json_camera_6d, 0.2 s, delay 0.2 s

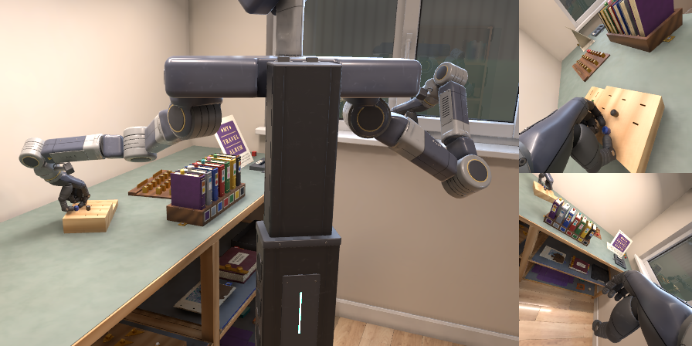R 429 -108 1487, -4 91 40, -72 -30 62, 50, tips 15 14 124, 21 79 125, 4 79 125, -13 80 122, -27 82 109. L -575 117 1519, -2 96 27, -45 24 -86, 8, tips 18 -30 106, 18 -64 108, 7 -43 74, -10 -40 66, -22 -40 59. Base. Camera 590, 2 -96 -28
{"right": {"position": [0.429, -0.108, 1.487], "rotation": [-0.693, 0.269, -0.669, -0.720, -0.304, 0.624], "gripper": 0.050, "thumb": [0.015, 0.014, 0.124], "index": [0.021, 0.079, 0.125], "middle": [0.004, 0.079, 0.125], "ring": [-0.013, 0.080, 0.122], "little": [-0.027, 0.082, 0.109]}, "left": {"position": [-0.575, 0.117, 1.519], "rotation": [0.892, 0.137, -0.431, -0.452, 0.237, -0.860], "gripper": 0.008, "thumb": [0.018, -0.030, 0.106], "index": [0.018, -0.064, 0.108], "middle": [0.007, -0.043, 0.074], "ring": [-0.010, -0.040, 0.066], "little": [-0.022, -0.040, 0.059]}, "base": [0.000, 0.000, 0.000]}

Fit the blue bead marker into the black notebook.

{"right": {"position": [0.429, -0.108, 1.487], "rotation": [-0.693, 0.267, -0.669, -0.720, -0.304, 0.624], "gripper": 0.050, "thumb": [0.015, 0.014, 0.124], "index": [0.021, 0.080, 0.125], "middle": [0.004, 0.079, 0.125], "ring": [-0.013, 0.080, 0.122], "little": [-0.027, 0.082, 0.109]}, "left": {"position": [-0.575, 0.119, 1.519], "rotation": [0.892, 0.138, -0.430, -0.451, 0.237, -0.860], "gripper": 0.002, "thumb": [0.018, -0.034, 0.106], "index": [0.019, -0.059, 0.108], "middle": [0.007, -0.043, 0.074], "ring": [-0.010, -0.041, 0.065], "little": [-0.021, -0.039, 0.059]}, "base": [0.000, 0.000, 0.000]}
